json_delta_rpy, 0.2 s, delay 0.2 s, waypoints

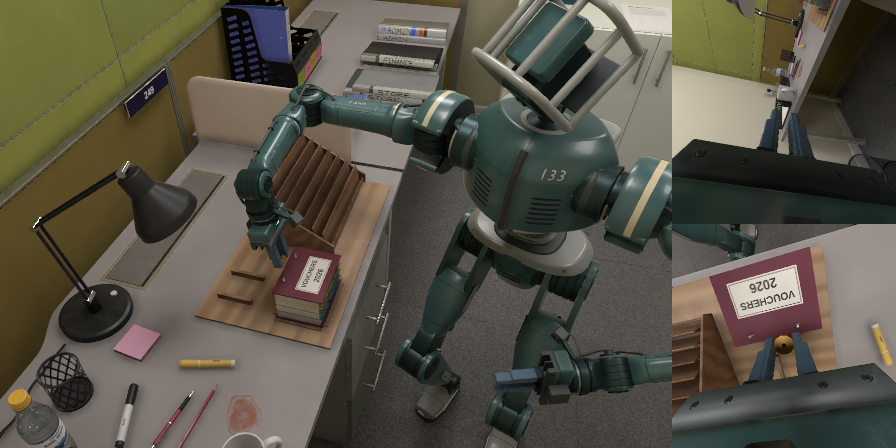R 403 -396 151, -7 17 -98, 93 37 0, 25. L 377 139 129, 64 -77 -8, -5 7 -100, 13. Base. Camera 1007 264 1047, -58 -47 -67, -62 78 -2

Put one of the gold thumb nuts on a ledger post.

{"right": {"position": {"x": 16.5, "y": 19.4, "z": -3.5}, "rotation": {"roll": 0.4, "pitch": -0.2, "yaw": 0.0}, "grip": 0.00}, "left": {"position": {"x": 0.1, "y": -0.1, "z": 0.7}}, "base": {"forward": -0.2, "left": 0.0, "turn_left": 0.0}}
